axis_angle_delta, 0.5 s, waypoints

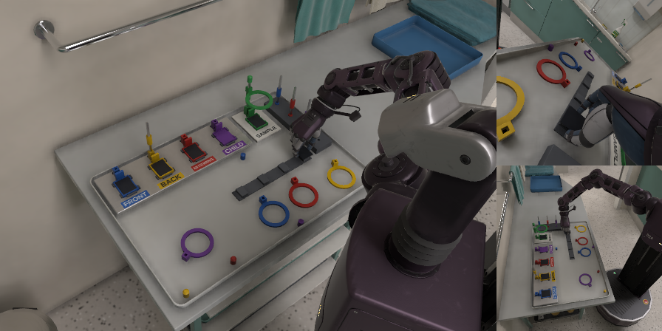R 275 -505 795, 1 2 -100, 50 87 2, 20, tips 13 17 104, 12 62 105, 6 37 59, -8 34 53, -18 33 48. Base. Camera 160 342 1684, 19 -63 -76, -93 -37 7

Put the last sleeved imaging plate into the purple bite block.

position: 15.3 2.3 8.2; rotation: -0.60 -0.80 0.00 8.9; gripper: 0.5; thumb: 0.0 0.4 -0.1; index: 0.0 -0.4 0.0; middle: 0.0 0.0 0.0; ring: 0.0 0.0 0.0; little: 0.0 0.0 0.1
base: 0.0 0.0 0.0
